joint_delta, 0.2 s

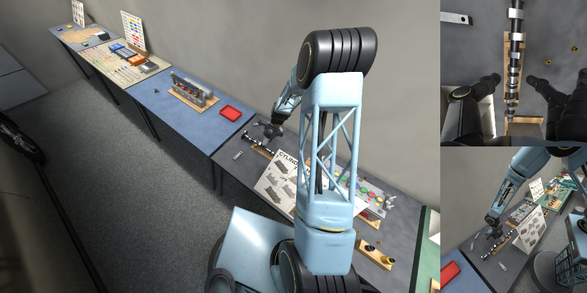R joints -20 45 -9 106 12 30 24, 687 153 107, 1 0 -100, 94 -35 0, 52, tips 0 -39 176, 30 124 157, 0 37 178, -30 124 157. Torso joints 637. Base. Camera 8 229 937, 54 20 -82, 35 -94 0

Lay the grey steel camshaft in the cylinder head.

R502512503495502493499501t500500500i500499501m500500500r500500500 B500500500
